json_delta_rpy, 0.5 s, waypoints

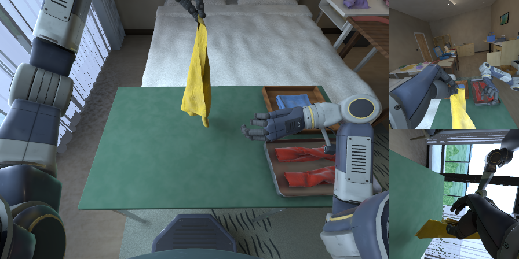R 375 -174 1027, 58 54 -61, -61 79 12, 35, tips 15 22 124, 24 72 125, 6 72 125, -10 40 66, -21 39 59. L 499 -10 1285, -34 -52 -78, -36 84 -41, 0, tips 11 -44 125, 17 -52 126, 6 -45 63, -10 -43 56, -22 -42 51. Base. Head 0 57. Camera 72 -1 1461, 56 0 -83, 0 -100 0

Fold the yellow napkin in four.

{"right": {"position": {"x": -8.0, "y": 10.0, "z": 4.0}, "rotation": {"roll": -1.9, "pitch": -8.2, "yaw": 9.3}, "thumb": {"thumb_x": -0.1, "thumb_y": -0.8, "thumb_z": 0.1}, "index": {"index_x": 0.0, "index_y": -0.3, "index_z": 0.2}, "middle": {"middle_x": 0.0, "middle_y": -0.3, "middle_z": 0.1}, "ring": {"ring_x": -0.1, "ring_y": 0.5, "ring_z": -0.1}, "little": {"little_x": -0.1, "little_y": 0.1, "little_z": 0.0}}, "left": {"position": {"x": 2.0, "y": -10.0, "z": -2.0}, "rotation": {"roll": 0.7, "pitch": -2.8, "yaw": -9.0}, "thumb": {"thumb_x": 6.7, "thumb_y": -28.4, "thumb_z": -12.2}, "index": {"index_x": 5.2, "index_y": 29.1, "index_z": -14.6}, "middle": {"middle_x": 0.0, "middle_y": 1.4, "middle_z": 1.5}, "ring": {"ring_x": -0.5, "ring_y": 0.4, "ring_z": 0.1}, "little": {"little_x": 0.6, "little_y": 0.8, "little_z": 0.6}}, "base": {"forward": 0.4, "left": -0.3, "turn_left": 0.0}}
